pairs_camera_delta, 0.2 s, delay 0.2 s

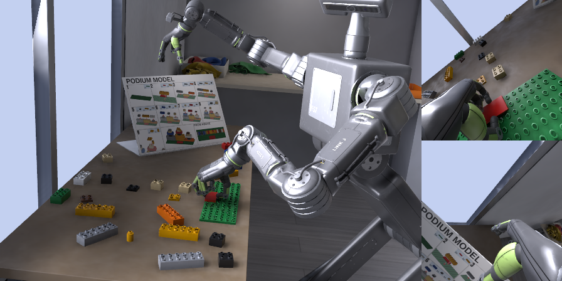R -155 -312 1910, -6 96 28, -70 -24 67, 96, tips 15 -13 123, 24 106 124, 6 106 125, -10 40 67, -21 39 60. L 0 168 1413, -5 94 33, 99 9 -10, 16, tips 18 -25 107, 18 -67 108, 6 -45 63, -10 -43 56, -22 -41 51. Base. Camera 1293, 6 -96 -27

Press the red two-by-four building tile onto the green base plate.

R: position x=+0 y=+0 z=+0 grip=-1 thumb thumb_x=+0 thumb_y=+0 thumb_z=+0 index index_x=+0 index_y=+0 index_z=+0 middle middle_x=+0 middle_y=+0 middle_z=+0 ring ring_x=+0 ring_y=+0 ring_z=+0 little little_x=+0 little_y=+0 little_z=+0 | L: position x=+1 y=-6 z=-1 rotation rx=-0.2 ry=-0.1 rz=+0.3 grip=+10 thumb thumb_x=-1 thumb_y=+5 thumb_z=-1 index index_x=-1 index_y=-8 index_z=+0 middle middle_x=+0 middle_y=+0 middle_z=+6 ring ring_x=+1 ring_y=+3 ring_z=+3 little little_x=+1 little_y=+2 little_z=+5 | base forward=+0 left=+0 turn_left=+0.0
